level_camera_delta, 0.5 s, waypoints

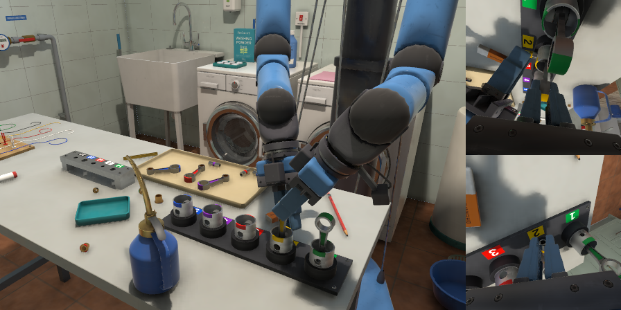R 106 393 585, 10 87 -48, 79 -36 -49, 11. L 88 333 542, -48 82 30, -51 1 -86, 14. Base. Camera 441, 0 40 92, 100 0 0

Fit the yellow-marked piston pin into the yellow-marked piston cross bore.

R492501491488500482490 L501499500501500500486 B500500500
